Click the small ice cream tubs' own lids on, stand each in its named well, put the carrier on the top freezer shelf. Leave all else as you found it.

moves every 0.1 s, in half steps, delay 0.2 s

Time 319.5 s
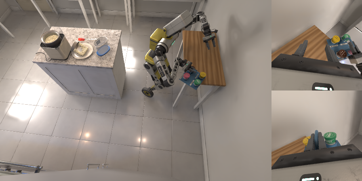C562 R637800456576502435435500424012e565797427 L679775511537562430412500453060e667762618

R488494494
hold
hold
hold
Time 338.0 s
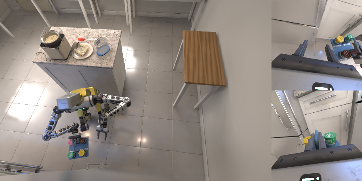C562 R326880291515500401401500485012e251876319 L401856305483562423402500521060e460841395

R500508500e500516500 L500512500e500516498
R500502502
hold
hold
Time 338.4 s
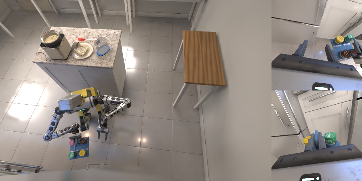C562 R326884291515500401401500485012e251882318 L400859305483562423402500521060e460847395

hold
L500510494
L498522486500502500500
L498542472500504500500
L496560456500504500500
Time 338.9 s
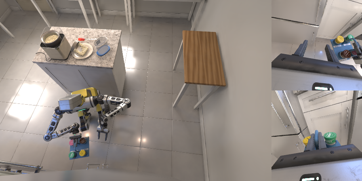C562 R326884291515500401401500485012e251882318 L400860305483562423402500521060e460847395

L494578442502506500500
L496590434502506500500
L496598432500506500500
L494598430500508498500e482532454
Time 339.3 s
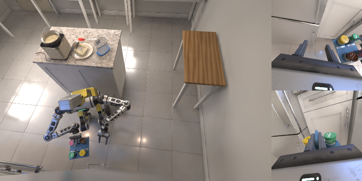C562 R326884291515500401401500485012e251882318 L400870297481562424403500524060e459852389

L494598428500508498500
L496598428500506500500
L496598430500506500500
L496596430500508500500
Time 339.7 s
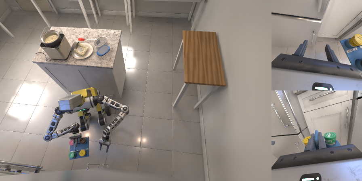C562 R326884291515500401401500485012e251882318 L398894280477563426405500530060e454860378

L494588434500506500500
L492578438500504500500e456528452
L490562446
L488550450500502500500
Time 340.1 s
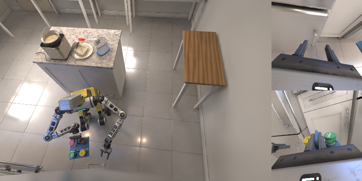C562 R326884291515500401401500485012e251882318 L397913267473564428406500534060e446869367

L486544452
L484540454
L486534462
L490524470
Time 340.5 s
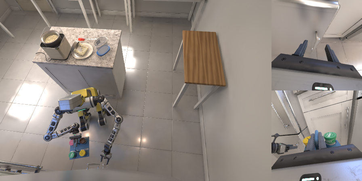C562 R326884291515500401401500485012e251882318 L394928254472564429407500537060e436874358

L494516478
L494512486500498500460
L496506492500500500460
L500502498500500500460
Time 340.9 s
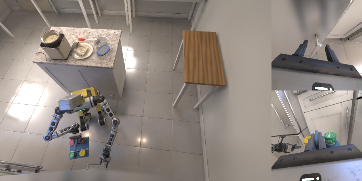C562 R326884291515500401401500485012e251882318 L392934247472564429407499537060e427878353

L500498500498500500472
hold
L500498500500500500500
hold
